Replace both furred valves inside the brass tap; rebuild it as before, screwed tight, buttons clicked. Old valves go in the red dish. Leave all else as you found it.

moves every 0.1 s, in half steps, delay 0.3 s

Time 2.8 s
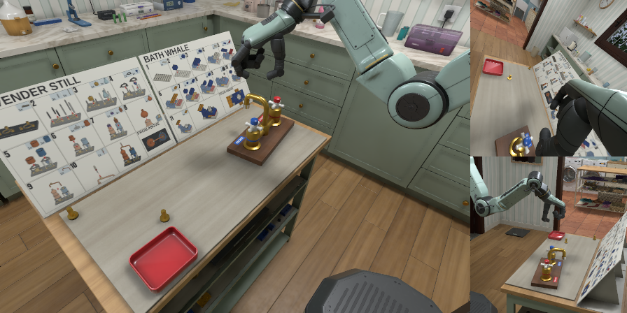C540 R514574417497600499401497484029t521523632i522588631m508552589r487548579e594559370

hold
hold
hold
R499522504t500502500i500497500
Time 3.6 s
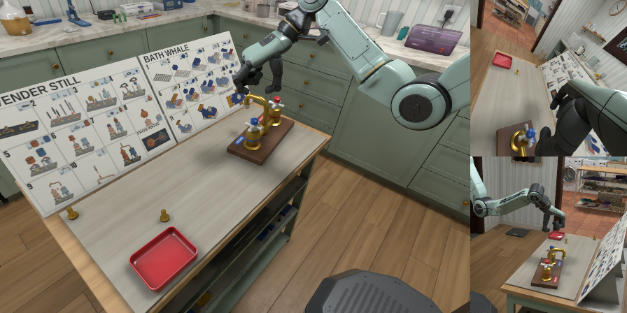C540 R515585419496600499403496476027t522524629i522588631m508552590r487548580e596560370

R501574502t500498501i499503501m500500502r500500501
R500552500r500500501
R500532500m500500501
R500516500
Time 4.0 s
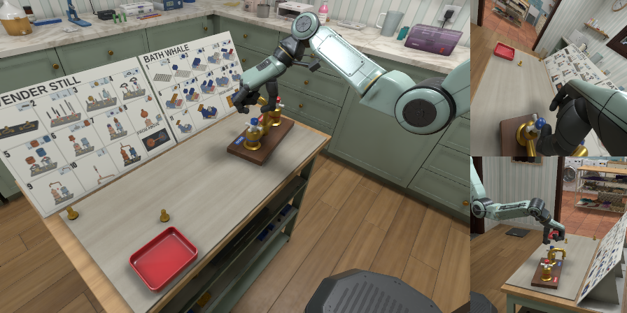C540 R515603421496600499403496476019t522530628i523583629m508552588r486548579e598562368

hold
hold
hold
R499498498t500503500i500497500
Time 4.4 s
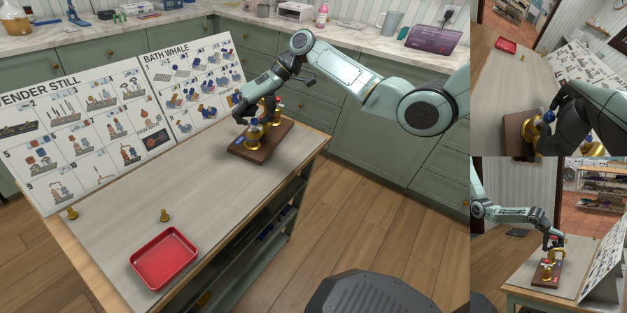C540 R515611421496600499403496476022t522528629i522585630m508552590r486548580e599562367

R499496498t500505500i501496500
Ri501496500
R500500500i501496501
R500502500i500496501
Rt500501500i500495500
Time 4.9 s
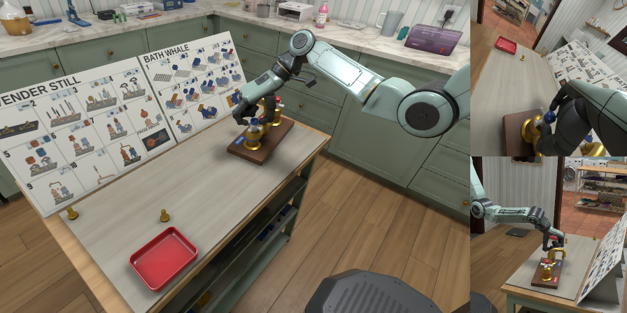C540 R515611421496600499403496476018t523531629i523583630m508552590r486548580e599563367

Rt500502500i500495500
Rt500503500i501495500
Rt500498500i501495500
Rt500502499i500497498
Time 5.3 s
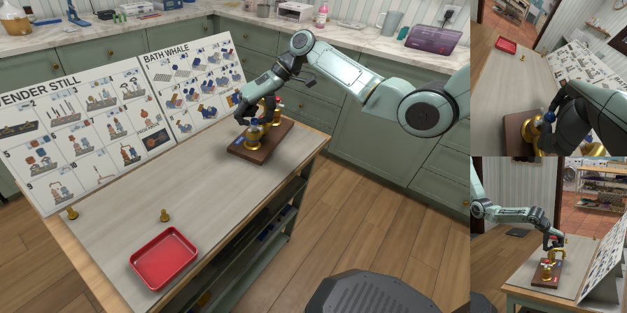C540 R515611421496600499403496476013t522533629i523577631m508552590r486548580e599563367

Rt501511495i502490494m500500497r500500497
Rt502519492i503484491m500500496r500500496
R500494500t502519491i503483490m500500496
R500488500t502520491i503481490m500500496r500500497
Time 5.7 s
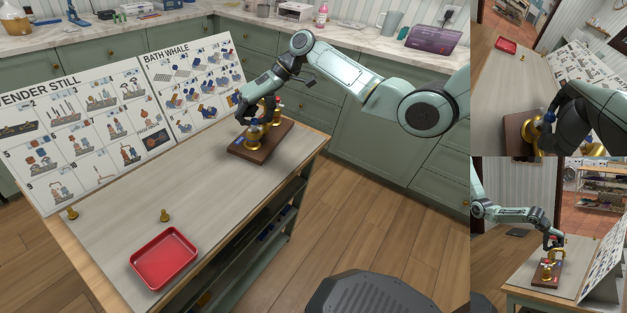C540 R515611421496600499403496476010t522534629i524573630m508552589r486548580e599563367

R498482501t502520491i504481490m500500496r500500497
R500476500i503481489m500500496r500500497
R499474498500500500500t503522489i500480488m500500496r500501497
R500482500i504482490m500500496r500501497
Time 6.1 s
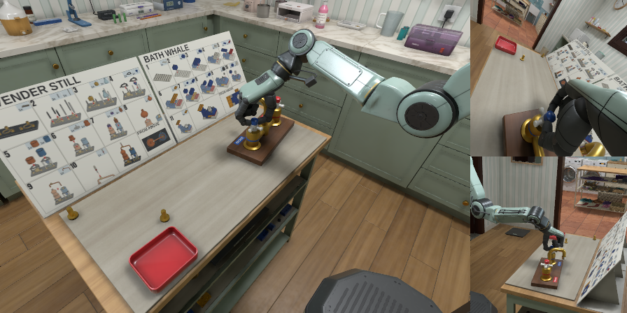C540 R515611421496600499403496476007t522536629i528572631m508552584r486549575e599563367

R500486500
R500486500m500501497r500501497
hold
hold
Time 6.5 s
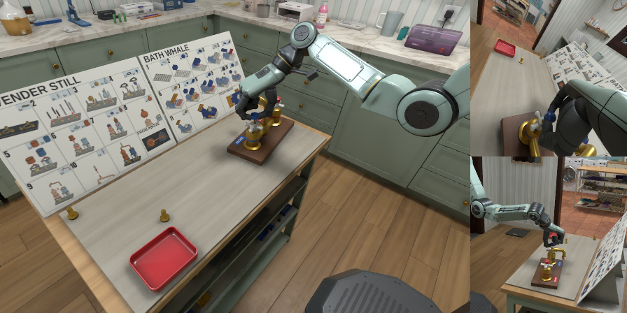C540 R515606421496600499403496476006t522537628i524572630m508552578r486549571e599562368

Rm500501499r500502499
hold
R500498500t502519491i503483490r500501499
R498486494t502516493i503485492
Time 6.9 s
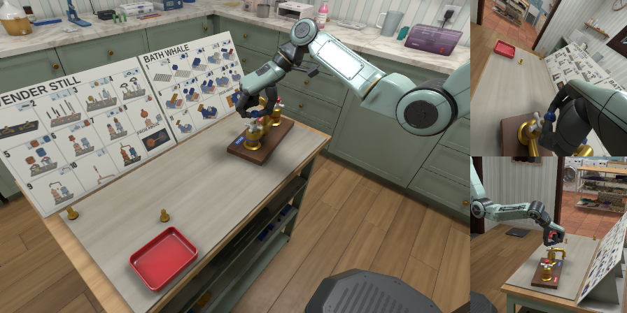C540 R515604421496600499403496476007t523537628i524572630m508554576r486550568e599562368

R496476485500502500500t502514494i503487493
R487488462500506500500t501513495i501488494
R479510439500508500500t501512495i501489494
R470538417500512500500t501511495i501489495
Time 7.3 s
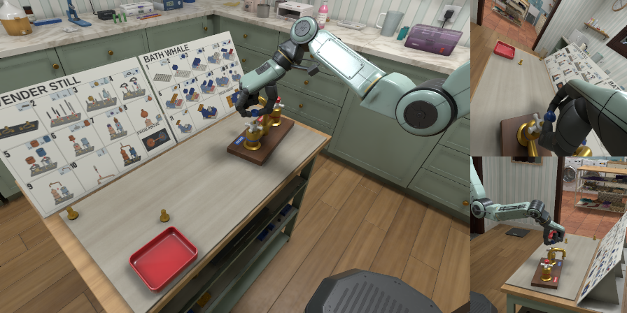C540 R514602420496600499403496476007t523537628i525572631m508554575r486552567e599562368

R466564408500516500500i502490495
R469586413500516500500t501510496
R476600430500516500500i502490495
R485602454501514502500
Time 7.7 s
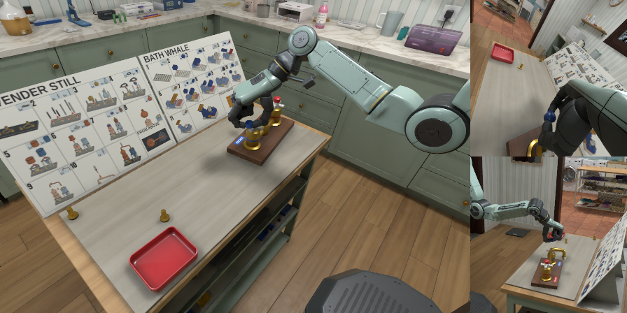C540 R509607405496600499401496484008t523537629i524572631m508554575r486552567e601566359

R492594477501510502500
R497572490501506502500
R499546498
R501522502
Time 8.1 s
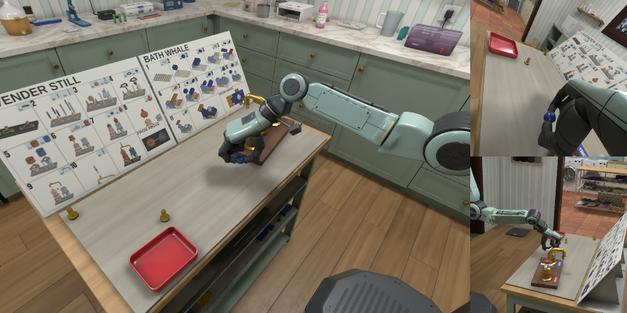C540 R504628392497600500400497495008t523537629i524572631m508554575r486552567e605570348

hold
hold
hold
R500502500t500507498i501493497
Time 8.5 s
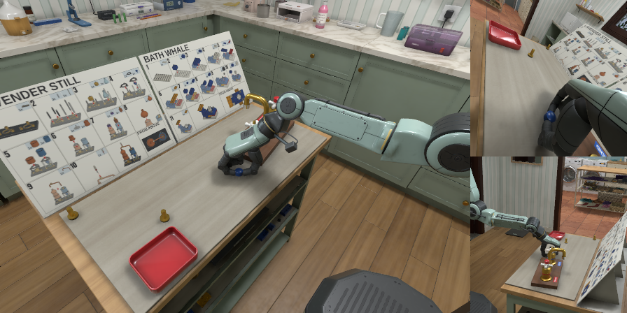C540 R504637391496600500400496497008t523537629i524572631m508554575r486552567e605570347

Rt500502499i500497499
R500502500t500500499i501500500
Rt500499500i500500499
Rt500499500i500500499
Rt500499500i500500499
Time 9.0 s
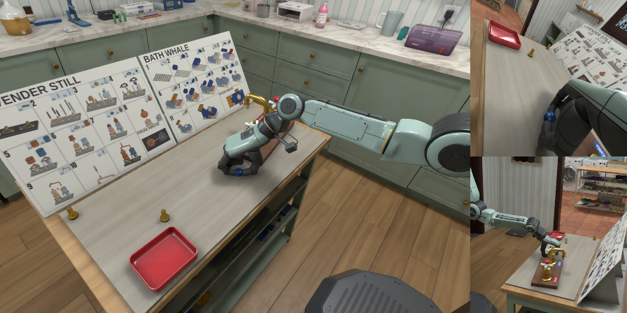C540 R504637391496600500400496497009t523536629i524573631m508554575r486552567e605570347

Rt500497500i500503500
R500498500t500493501i499509500m500499504r500498503
R500488500t499490501i498512500m500498508r500497507
R502476499t499494499i499507499m500498509r500497508
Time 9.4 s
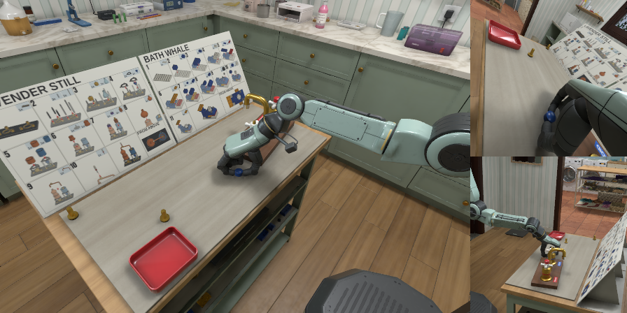C540 R504637391496600500400496497011t523535629i524574631m508554575r486552567e605570347

R500456500t499499499m500500508r500499507
R501438502500496500500t500502499m500500506r500500505
R502414506500490500500t500502500
R504398513499484498500m500500502r500500502
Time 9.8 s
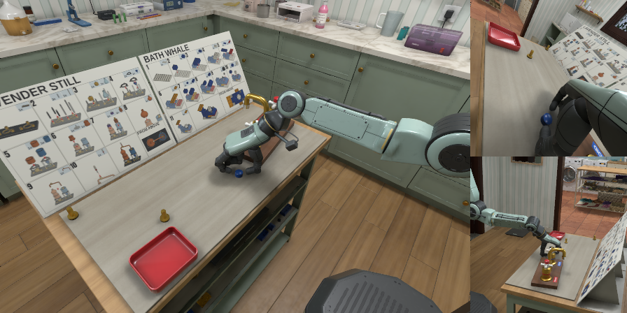C540 R504635391496600500400496497025t522525629i522585631m508552583r487549574e606570347

R510398528499480498500
R515410546498478499500
R522436564498478499500
R527462580499478498500
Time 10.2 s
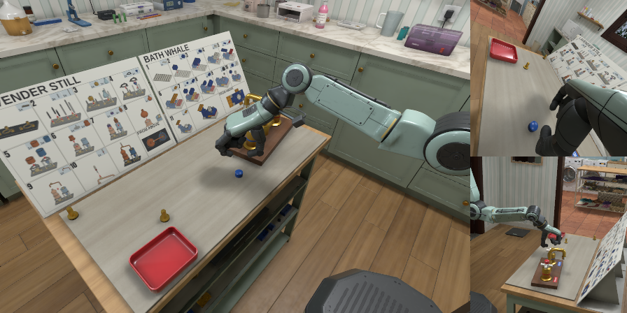C540 R505617393496600500401496490023t522527629i523585630m508552589r487549579e604570349

R530486585499482498500
R529498581498484501500
R522506562500490500500
R514508542500494500500
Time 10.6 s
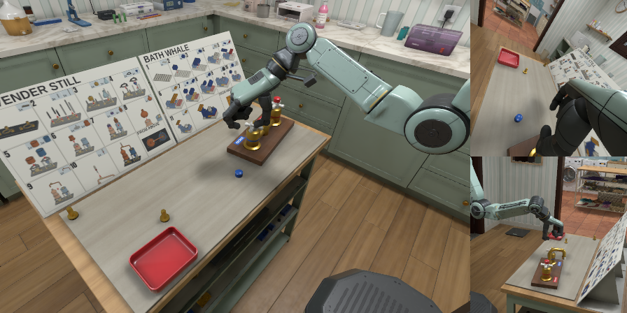C540 R509602406496600500404496474022t522527629i523585630m508552589r487549579e599565360

R508504521
hold
hold
hold
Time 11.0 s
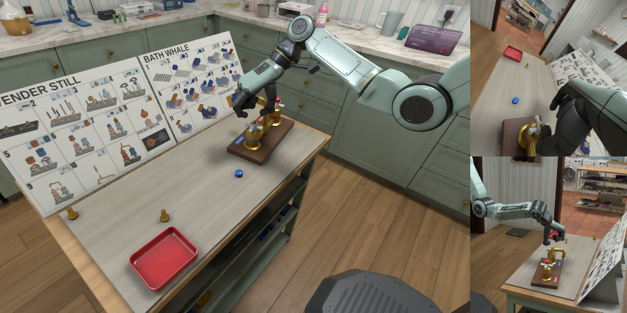C540 R514603420496600498406495465022t522527629i523585630m508552589r487549579e597560370

R498520499
R498540499
R500546500
R500544500502502499500
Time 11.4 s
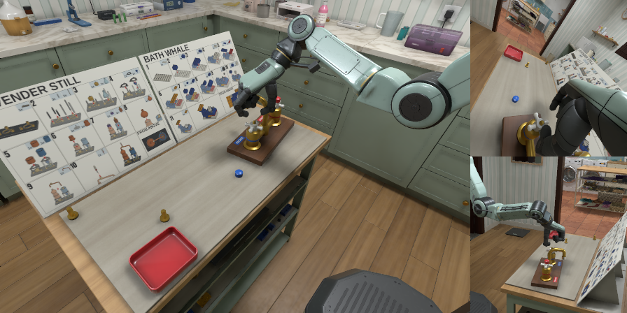C540 R515603421496600498406496465022t522527629i523585630m508552589r487549579e597560371

R502536499
R501526498
R500514500
hold
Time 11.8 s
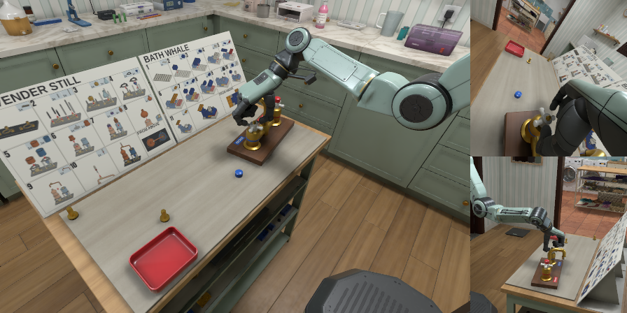C540 R514612421496600499406496466022t522527629i523585630m508552589r487549579e597561370

hold
R500498500t500501500i500499500
R499498498t500505500i500496501
hold
Ri500495500
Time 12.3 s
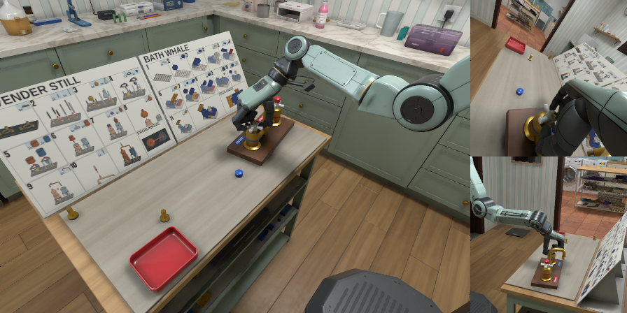C540 R514616421496600499406496466022t522527629i523585630m508552589r487549579e597561370

R500502500t500502500i501495500
Ri501495500
Rt500497500i501495500
R500500500i500495500
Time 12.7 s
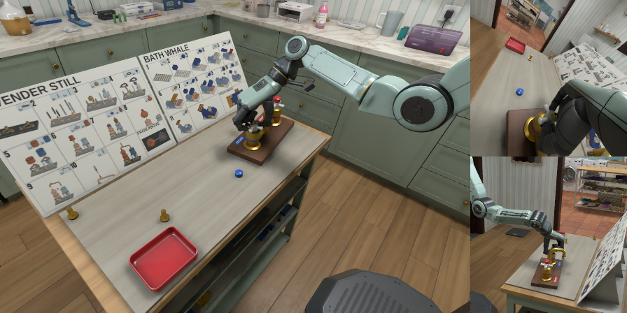C540 R514616420496600499406496466016t522532629i523581631m508552589r487549579e597561369

Rt500497500i500495500
Ri501495500
Rt500503499i500498498
R502498499t500510497i501493495m500500497r500500498
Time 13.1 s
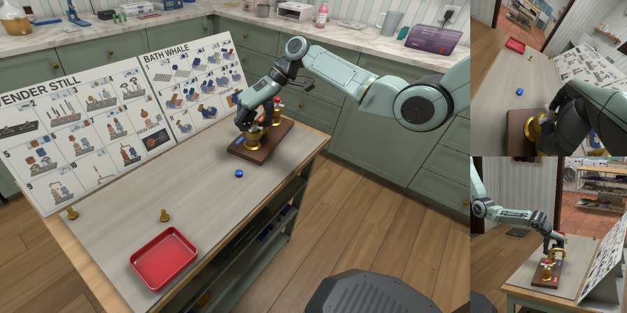C540 R514616420496600499406496466014t522530629i524574631m508552589r487549579e597561369

R502488499t501516495i502487492m500500496r500500496
R501474502t502518493i504482490m500500496
R500464500m500500496r500500497
R500458500t502520491i504479489m500500496r500500497
